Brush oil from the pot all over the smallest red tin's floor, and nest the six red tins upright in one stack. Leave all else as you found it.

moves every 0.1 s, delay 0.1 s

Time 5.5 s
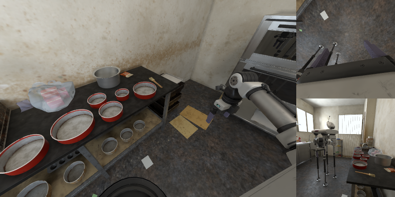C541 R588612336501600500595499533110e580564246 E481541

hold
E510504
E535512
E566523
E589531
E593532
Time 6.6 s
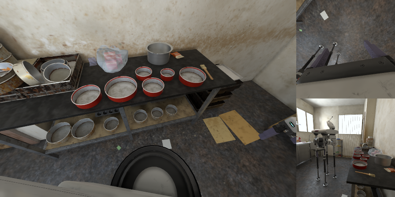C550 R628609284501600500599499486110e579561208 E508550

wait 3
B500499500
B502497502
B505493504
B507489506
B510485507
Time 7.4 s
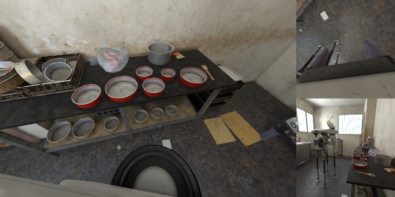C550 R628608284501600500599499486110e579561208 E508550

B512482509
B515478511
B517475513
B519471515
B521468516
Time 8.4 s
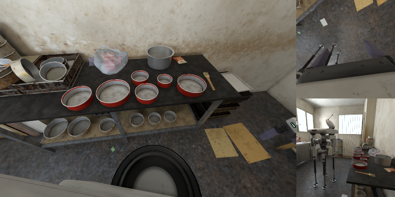C550 R628608284501600500599499486110e577561206 E508550

B529457522
B530456522
B530456523
B530455523
B530456523
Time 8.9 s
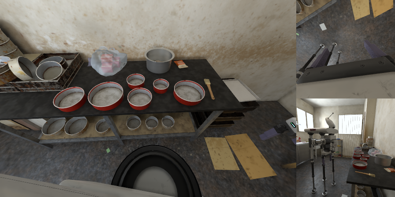C550 R628609284501600500599499486110e577561206 E508550

B530456522
B529457522
B528458522
B527460521
B526461520
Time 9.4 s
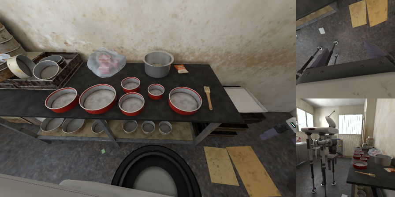C550 R628609284501600500599499486110e577561206 E508550

B525463519
B523466518
B521469516
B519471514
B517474513
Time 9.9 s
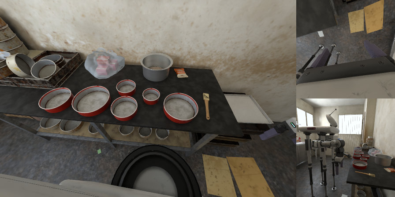C550 R628608284501600500599499486110e578561207 E508550

B515478511
B512481510
B510485508
B507489506
B505493504
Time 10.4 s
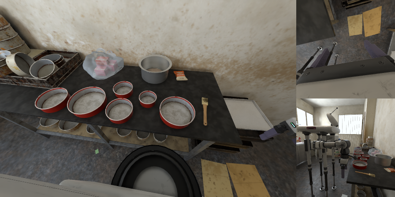C550 R628609284500600500599500486110e578561208 E508550

B502496502
hold
hold
hold
hold
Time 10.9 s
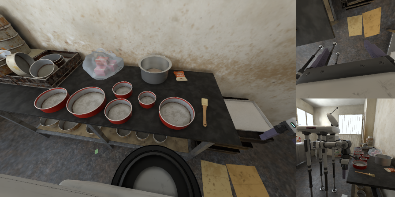C550 R628608284501600500599499486110e579561208 E508550

R492501507503501499460
R482501514506502499460
R472501522510503498460
R465501528512504497500e494510485
R461502531513505497460
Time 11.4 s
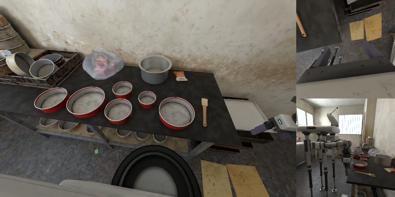C550 R619609291504599511598498483092e578563205 E508550

R459502533514505497465e499529492
R459502533515505497500e502548496
R460501532515505497500
R460501532514505497500
R459501532514505497500
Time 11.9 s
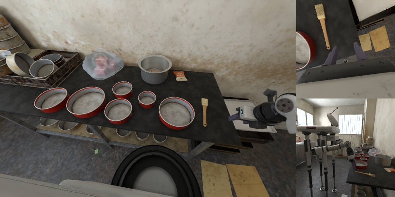C550 R598610308512593535596498473050e577579201 E508550

R460505532514504497500
R464511529513504497500
R473523521510503498500
R484532512506502499500
R494530505e496517498
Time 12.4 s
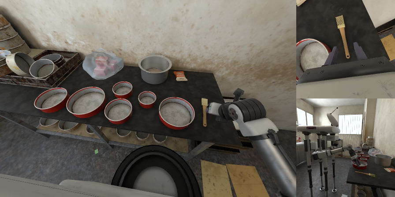C550 R580617322520582553594500466050e578590204 E508550

R498521501e497508497
R500511499e497507498
R500505499e498505499
R501502500e500501499
hold
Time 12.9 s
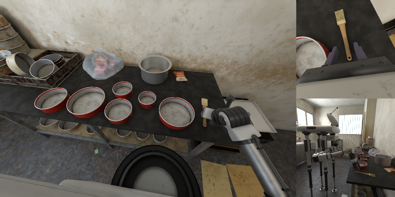C550 R579625323520582554594500465050e576597203 E508550

R500500500
hold
R500501500500500500490
R501508503500499500500
R503516506500498500500
R502519507500498500500
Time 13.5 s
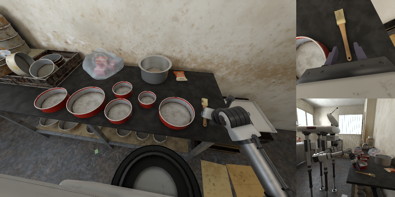C550 R579626324520582554594500465050e576597204 E508550

R502518505500498500500
R501515502
R500512500
R500507500
R500504500
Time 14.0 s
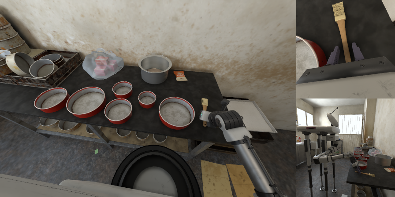C550 R580635326518582554595500468040e575602205 E508550

hold
hold
R500501500500500500460
hold
hold
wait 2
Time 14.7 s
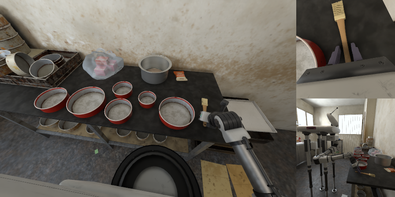C550 R580635326519582555595500468026e575603204 E508550

hold
hold
hold
R494487503499502503500e507489508
R490473506497504506500e514480516
R488466508497505506500e516476521
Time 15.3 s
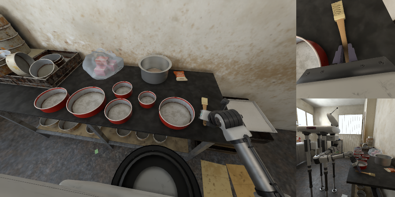C550 R578632326517583553594502466016e576601205 E508550

R488466508497505506500
R488467508497505506500
R489468508497505506500
R488471509497505507500
R487474510497505507500
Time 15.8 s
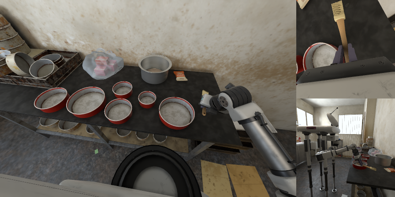C550 R572614330512588546590510457016e584589217 E508550

R486475511497505507500e508477523
R485475512496506507500
R480473517495508510500
R474472523494510513500
R472473527494511514500
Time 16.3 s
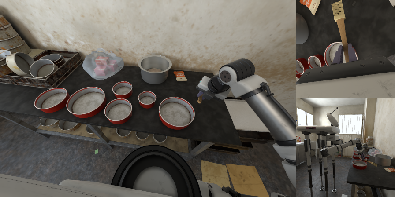C550 R563600338503592538581520445016e588577232 E508550

R472475528493511514500e500477547
R474475528493511514500e497478545
R475475529494511513500e495482542
R476476530494511514500e493484540
R478476530494511514500
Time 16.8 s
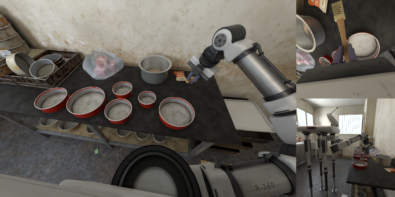C550 R549587353485595527561530427016e588566256 E508550

R479477530493511514500
R480477530493511514500
R482477531494511514500
R483478531494511513500
R485479531494511513500e484490531
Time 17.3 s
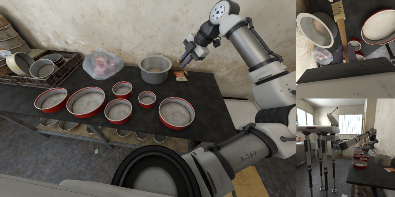C550 R538574369465592520536533413016e582560277 E508550

R486480531494511514500e484491529
R487480531494511514500
R486482531493511514500
R485485532493511514500
R483488533494512514500
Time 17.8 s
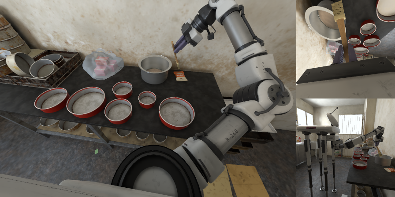C550 R530564386446583517509526404016e573556294 E508550

R479491534494512513500
R476494535494511513500
R475497536493511514500e476502526
R475499536493511514500e476503523
R476500534494511513500
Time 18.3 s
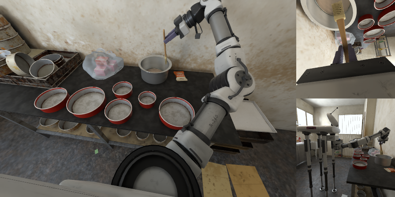C550 R518560405431569520484512402016e561557309 E508550

R478501531495510512500
R484501523496508509500
R490501515497505506500
R495500508499503504500
R498500503
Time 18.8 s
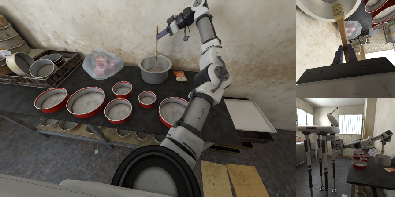C550 R510560417423558525469500405016e551559318 E508550

R499500501
hold
hold
hold
R500510500
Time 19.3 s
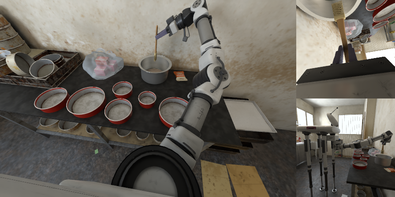C550 R509561418423558526468500405016e551560318 E508550

R500521500
R500534500
R500542500e513523495
R500547500499500500500e511526494
R500547501e509526493
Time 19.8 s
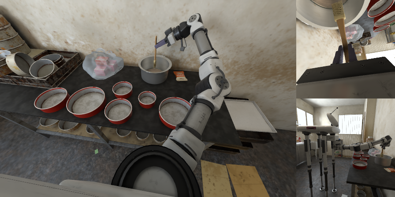C550 R509576418423558526468500405016e555568316 E508550

R500543501e506523496
R500535500e505518495
R500526500
R500517500
R500513500
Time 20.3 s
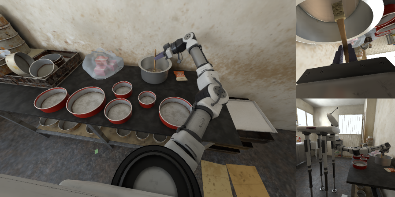C550 R509595418422558526468500405016e558579314 E508550

R500510500
R500506500
hold
hold
R500502500
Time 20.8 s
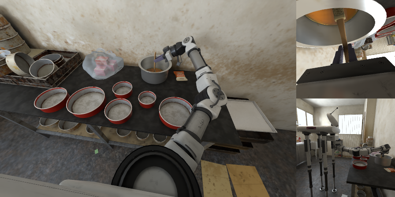C550 R509598418422558526468500405016e558581314 E508550

R500504500
hold
hold
hold
R499492500
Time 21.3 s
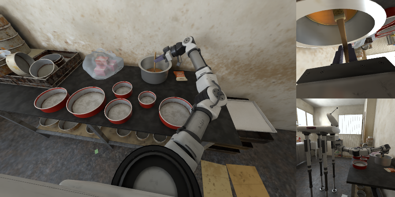C550 R509598418422557526468500405016e559582314 E508550

R499479499
R499461495500497500500
R499452492500494500500e492472505
R499447491500493500500e489468506
R499446490500492500500e485467507
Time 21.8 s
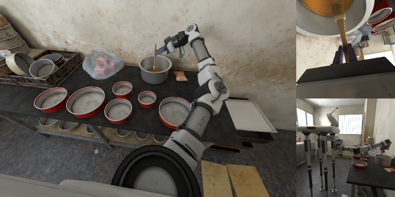C550 R509582416421558521473500404016e557574316 E508550

R498447487500491500500e482468508
R497452481500490500500e485472506
R495468469500486501500e498485498
R494486457500483501500
R494499451500481500500
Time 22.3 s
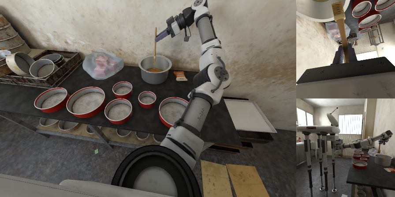C550 R507559404419558505494500400016e551560318 E508550

R493505449500481500500
R493513449500483500500e524519483
R494522451499486501500e526523480
R494529453499489501500
R494532455500490500500
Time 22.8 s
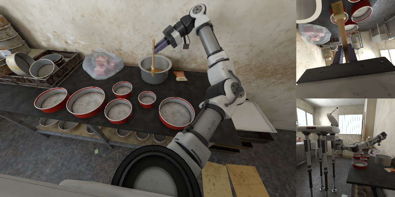C550 R503565378420558481523500403016e563568309 E508550

R494533458500492500500
R495531462499493500500e516525480
R496524471499494501500
R497516481500496501500
R498509490500498500500
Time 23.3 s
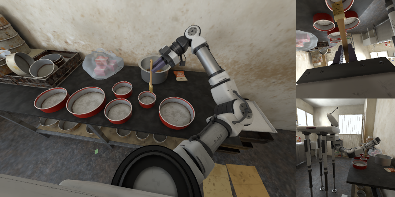C550 R500580359423557471535500406016e573582298 E508550

R499504495
hold
R500501499
hold
hold
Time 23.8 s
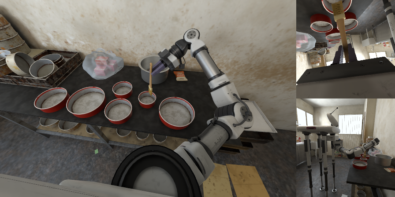C550 R500581357424558470536500407016e574584297 E508550

R501510500500500500506
R501522499
R502529499500500500500
R502530500
R502525500e502510494
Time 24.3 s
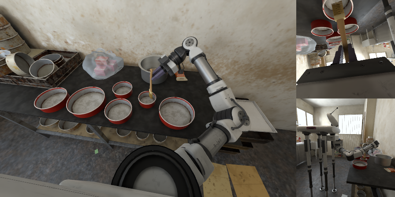C550 R501591357424558470536500407016e574589295 E508550

R501519500e502505495
R501513500e501506496
R501510500
R501506500
R501503500
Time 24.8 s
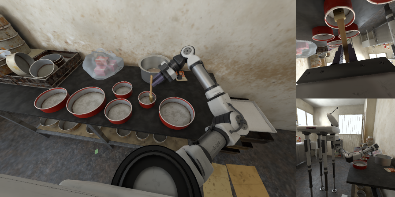C550 R501599357424557470536500407017e575594293 E508550

hold
hold
R496502498503500492500
R491501497505500486500
R486502497504499482500
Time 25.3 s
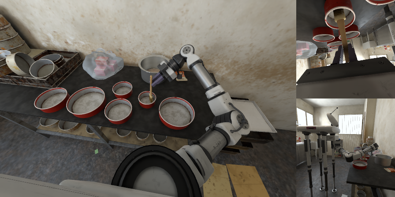C550 R500599356427563472536500407017e575593293 E508550

R483503498501499484500
R480503499
R478503500498500499500
R473502497498501502500
R469500491499501503500e496503505
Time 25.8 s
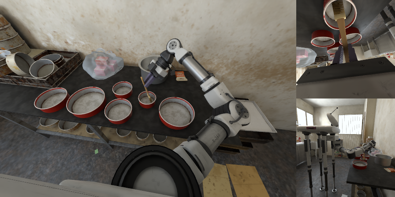C550 R490600355439574472537495407017e572585298 E508550

R470499485500500503500e498504502
R478499484499500503500e500506499
R503499496e502503497
R529497510e506499492
R542500516e507499490
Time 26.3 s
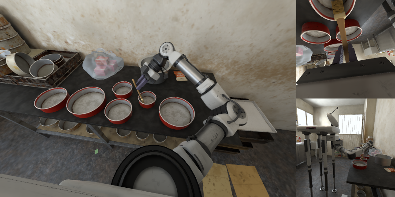C550 R483599351435571471536496407017e572586299 E508550

R538503514500500500500
R513504508
R488504502500500501500
R473503496499500501500
R468504491499500502500
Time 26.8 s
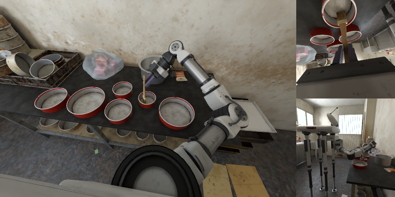C550 R491599355434569471536496407017e573588298 E508550

R470503486500500502500
R477502485500500502500
R502499496e503500496
R528498510e506495493
R541499515
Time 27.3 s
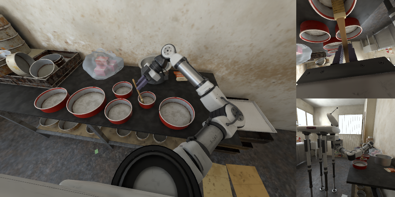C550 R483599351432567470536496407017e572590298 E508550

R537502513499500501500
R512502508
R487501502499500502500
R472501496500500502500
R468500491500500503500
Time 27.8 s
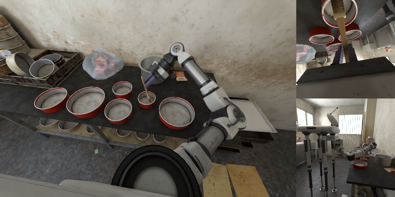C550 R490600355430565469536495407017e573590297 E508550

R470500485499500503500
R478500484
R504498496e503499496
R529497509500500501500e507496491
R543499511504500503500
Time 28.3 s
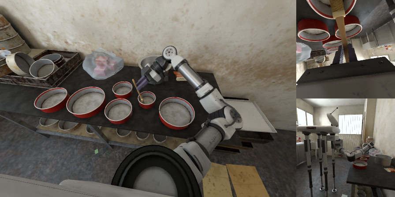C550 R483599351429563469536496407016e572593298 E508550

R540502505508500504500
R518502495506500504500
R493501487
R476500485499500502500
R470500486498500502500
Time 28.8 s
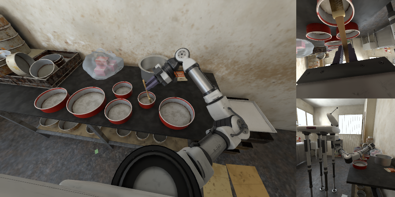C550 R492600350425561474536505407016e576597290 E508550

R469500491499500503500e495503507
R474500497499500503500
R499499505
R527498512
R541499516
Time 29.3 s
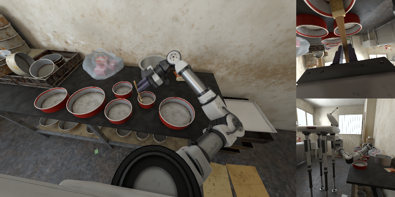C550 R484599348423557472536504407017e574598293 E508550

R537502515
R515502503500500501500
R492502490499500501500
R477502485499499501500e500506497
R470502486499499502500e498504501
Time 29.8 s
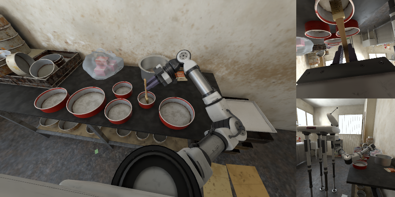C550 R492599350421555473536505407017e575599290 E508550

R467501490498500502500
R472500495498500502500
R499499505
R525497511
R526497509
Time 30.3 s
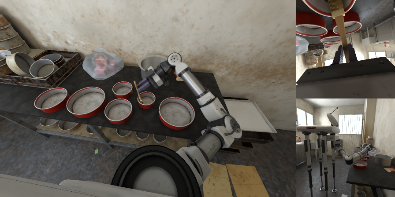C550 R484600348420553471537504407016e573601292 E508550

R510499503
hold
hold
R514502511496500499500
R524503521492500498500
